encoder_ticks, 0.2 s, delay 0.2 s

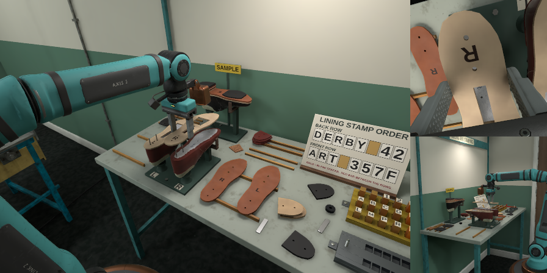R joints 19 -14 108 0 86 -4, 488 -147 210, 0 1 -100, 26 96 1, 66. Camera -123 -499 611, 78 34 -52, 36 -93 -7
2266,1888,3278,2053,3024,2003,66

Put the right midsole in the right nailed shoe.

2280,1890,3295,2051,3004,1987,54
